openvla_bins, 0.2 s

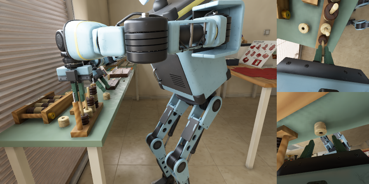R -193 -23 916, 60 78 16, 16 -32 93, 60. L -223 24 587, 5 95 31, 100 -5 0, 9. Base. Camera 1109, -5 -95 -32

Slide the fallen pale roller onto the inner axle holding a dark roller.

128 127 128 126 99 139 139 128 136 131 128 128 128 0 128 128 128
